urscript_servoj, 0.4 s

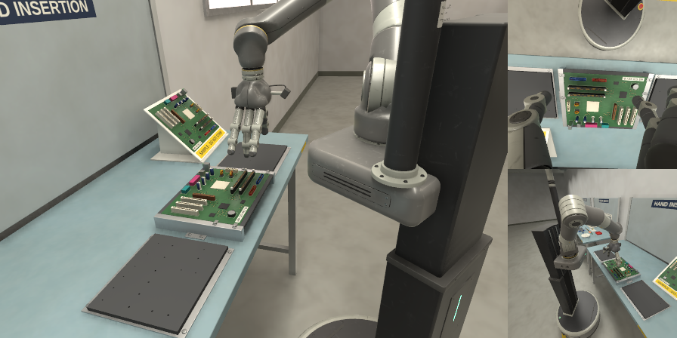R joints 56 48 89 133 -78 72 -76, 417 101 211, 0 0 -100, -56 83 0, 147, tips 0 -86 176, 30 124 157, 0 84 178, -30 125 157. Torso joints 860. Base. Camera -322 658 575, 72 -53 -45, -61 -79 -6
servoj([0.9856, 0.8366, 1.5464, 2.3259, -1.3527, 1.2653, -1.3342])
rq_move(8)
set_thumb([0.000, -0.086, 0.176])
set_index([0.030, 0.124, 0.157])
set_middle([0.000, 0.084, 0.178])
set_ring([-0.030, 0.125, 0.157])
set_torso([0.860])
set_base([0.000, 0.000, 0.0000])

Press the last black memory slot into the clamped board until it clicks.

servoj([1.0492, 0.8249, 1.6086, 2.3843, -1.3383, 1.2628, -1.3092])
set_thumb([0.000, -0.086, 0.175])
set_base([0.000, 0.000, -0.0003])
